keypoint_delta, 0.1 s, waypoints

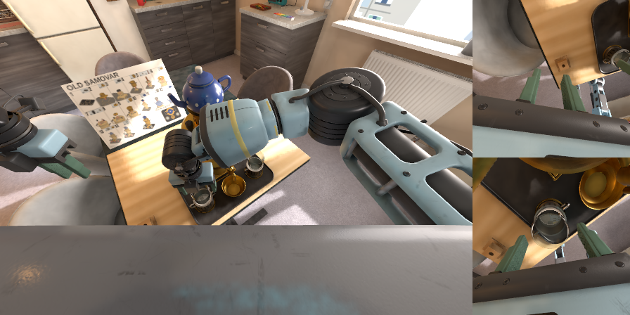R -119 476 213, 1 100 1, 99 -1 10, 82. L -384 325 188, 1 100 0, 100 -1 2, 34. Base. Head 0 54. Camera 1376, 0 81 58, 100 0 0

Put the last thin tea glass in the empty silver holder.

R556434478496498500496501500 L500500499500500501500500501 B500500500 E501498
